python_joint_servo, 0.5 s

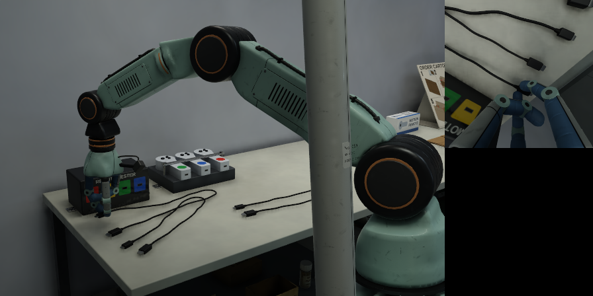R joints -24 49 62 -4 61 -76, 571 261 47, 0 0 -100, -19 98 0, 19, tips 0 28 103, 11 4 148, -12 4 148. Torso joints 258. Base. Camera -467 661 525, 78 -56 -29, -58 -82 1
arm.servo_j([-0.417, 0.858, 1.079, -0.067, 1.067, -1.320])
arm.gripper.move(0.019)
arm.move_thumb(0.000, 0.028, 0.103)
arm.move_index(0.011, 0.004, 0.148)
arm.move_middle(-0.012, 0.004, 0.148)
torso.move(0.258)
base.move(0.000, 0.000, 0.000)

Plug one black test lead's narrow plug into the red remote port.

arm.servo_j([-0.330, 0.753, 1.198, -0.055, 1.051, -1.096])
arm.gripper.move(0.017)
arm.move_index(-0.011, 0.002, 0.136)
arm.move_middle(0.009, 0.002, 0.137)
